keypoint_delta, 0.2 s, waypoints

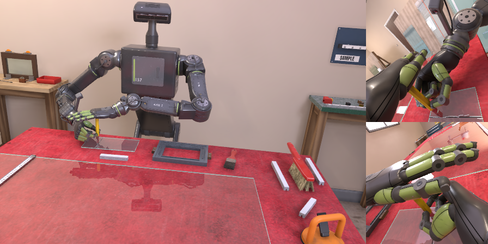R -328 548 1242, 91 39 -12, -12 -3 -99, 3, tips 18 33 106, 19 58 107, 6 45 63, -10 43 56, -22 41 51. L -366 527 1245, -44 89 -15, 85 46 27, 29, tips 55 -104 75, 27 -143 97, 5 -153 102, -18 -145 97, -40 -124 84. Base. Camera 593, 2 35 94, 100 -7 0

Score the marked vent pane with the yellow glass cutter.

R501501511498499494499500503t500509496i502489492m500500500r500499500l500500500 L502513508495497500503502501t500500500i500499500m499500501r500500500l500500500 B500500500
